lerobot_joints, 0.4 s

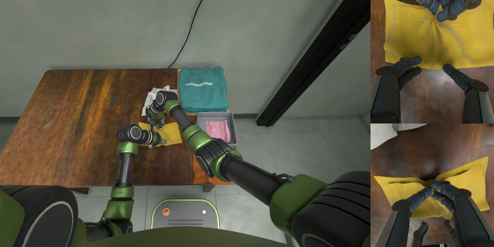R joints -32 33 54 36 -67 118, 563 153 35, -5 0 -100, -7 -100 0, 0, tips 0 -7 146, 12 6 147, -12 5 147. L joints -1 -11 111 37 -86 83, 458 160 41, 30 6 -95, -5 -100 -7, 40, tips 0 29 145, 12 -28 146, -12 -28 147. Torso joints 621. Base. Head 0 60. Camera 100 1 859, 50 0 -87, 0 -100 0
{"right_j1.pos": -31.9, "right_j2.pos": 32.5, "right_j3.pos": 54.2, "right_j4.pos": 35.8, "right_j5.pos": -67.0, "right_j6.pos": 118.3, "right_grip.pos": 0, "right_thumb_x.pos": 0.0, "right_thumb_y.pos": -6.5, "right_thumb_z.pos": 145.8, "right_index_x.pos": 11.5, "right_index_y.pos": 5.7, "right_index_z.pos": 147.1, "right_middle_x.pos": -11.5, "right_middle_y.pos": 5.3, "right_middle_z.pos": 147.3, "left_j1.pos": -0.6, "left_j2.pos": -10.5, "left_j3.pos": 110.7, "left_j4.pos": 36.6, "left_j5.pos": -86.0, "left_j6.pos": 83.1, "left_grip.pos": 32, "left_thumb_x.pos": 0.0, "left_thumb_y.pos": 29.4, "left_thumb_z.pos": 145.1, "left_index_x.pos": 11.5, "left_index_y.pos": -28.0, "left_index_z.pos": 146.4, "left_middle_x.pos": -11.5, "left_middle_y.pos": -28.0, "left_middle_z.pos": 146.6, "t1.pos": 620.5, "forward.pos": 0.0, "left.pos": 0.0, "turn_left.pos": 0.0, "pan.pos": 0.0, "tilt.pos": 60.1}

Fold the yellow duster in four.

{"right_j1.pos": -32.0, "right_j2.pos": 32.4, "right_j3.pos": 55.7, "right_j4.pos": 35.5, "right_j5.pos": -68.0, "right_j6.pos": 119.2, "right_grip.pos": 0, "right_thumb_x.pos": 0.0, "right_thumb_y.pos": 10.3, "right_thumb_z.pos": 137.3, "right_index_x.pos": 11.5, "right_index_y.pos": -7.6, "right_index_z.pos": 140.8, "right_middle_x.pos": -11.5, "right_middle_y.pos": -8.1, "right_middle_z.pos": 140.8, "left_j1.pos": -0.8, "left_j2.pos": -10.9, "left_j3.pos": 111.8, "left_j4.pos": 36.5, "left_j5.pos": -86.0, "left_j6.pos": 83.4, "left_grip.pos": 32, "left_thumb_x.pos": 0.0, "left_thumb_y.pos": 29.5, "left_thumb_z.pos": 145.0, "left_index_x.pos": 11.5, "left_index_y.pos": -28.3, "left_index_z.pos": 146.5, "left_middle_x.pos": -11.5, "left_middle_y.pos": -28.5, "left_middle_z.pos": 146.8, "t1.pos": 620.5, "forward.pos": 0.0, "left.pos": -0.1, "turn_left.pos": 0.0, "pan.pos": 0.1, "tilt.pos": 60.1}
